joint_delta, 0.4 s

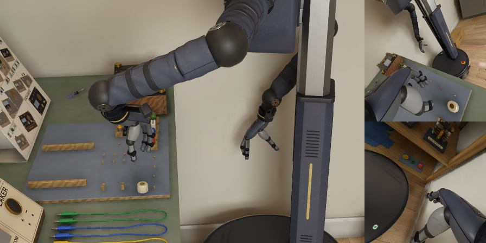R joints -44 21 -14 86 -4 -22 25, 70 -264 533, -33 -3 -94, 94 7 -33, 96, tips 15 -12 123, 21 106 124, 4 106 125, -13 107 122, -28 104 102. L joints 53 92 -78 94 126 -79 -116, 317 467 914, 0 0 -100, 29 96 0, 38, tips 14 -20 125, 24 -74 126, 7 -74 125, -10 -40 66, -22 -39 60. Torso joints 741. Base. Camera -102 1770 1658, 20 -88 -44, -98 -21 -4

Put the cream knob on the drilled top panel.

Rt500500500i500500500r500500500 L475511482425525489412499t500500500i500500499m500500500r499500500l500500499 B500500500
